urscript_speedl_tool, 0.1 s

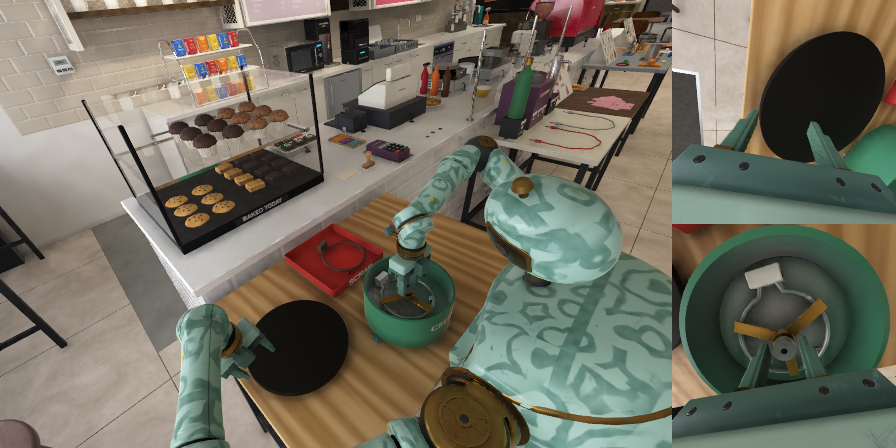R 139 630 558, 0 100 0, 74 1 67, 39. L -239 663 386, 22 95 22, 68 -31 66, 69. Base. Camera 730, -5 59 80, 100 8 0

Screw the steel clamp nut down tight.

speedl(in_tool([0.000, 0.000, 0.000, 0.00, -0.01, -1.92]), a=5) # right
rq_move(165) # right
speedl(in_tool([0.000, 0.000, 0.000, 0.00, 0.00, 0.00]), a=5) # left
rq_move(96) # left
set_base([0.000, 0.000, 0.00])
